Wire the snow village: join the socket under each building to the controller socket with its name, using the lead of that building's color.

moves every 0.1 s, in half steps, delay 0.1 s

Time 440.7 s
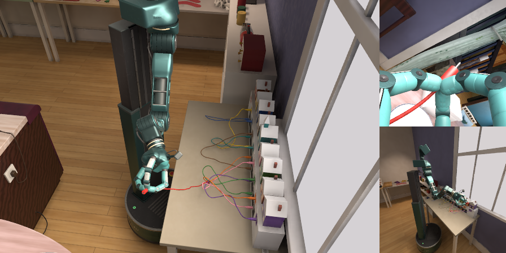C542 R472697396479514403414450511001t500490637i504503634m491505637e473721506

hold
hold
hold
hold
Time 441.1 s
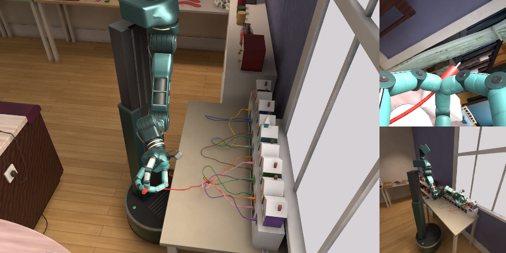C542 R472697396479514403414450511001t500490637i504503634m491505637e473721506

hold
hold
hold
hold
hold
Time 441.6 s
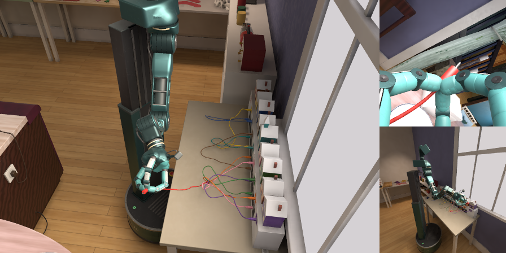C542 R472697396479514403414450511001t500490637i504503634m491505637e473721506

hold
hold
hold
hold
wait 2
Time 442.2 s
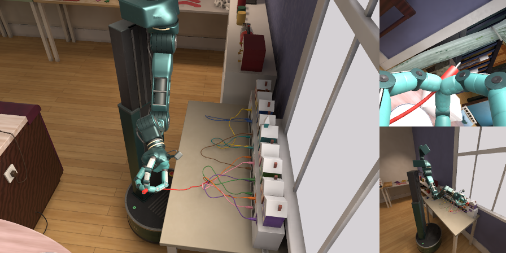C542 R472697396479514403414450511001t500490637i504503634m491505637e473721506

hold
hold
hold
hold
